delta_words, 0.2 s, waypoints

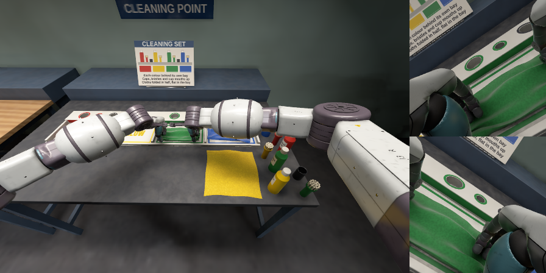R -59 594 584, 0 100 0, 2 0 100, 34, tips 22 31 153, 30 85 155, 6 86 155. L -244 595 584, 0 100 0, 0 0 -100, 35, tips 21 -30 153, 30 -85 154, 6 -86 154. Base. Head 0 46. Camera 634, 0 72 70, 100 0 0

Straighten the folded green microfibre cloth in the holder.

R down 6 tipaway 0 open 1t500500500i500500500m500500500 L down 6 open 1t500500500i500501500m500500500 B500500500 E500500
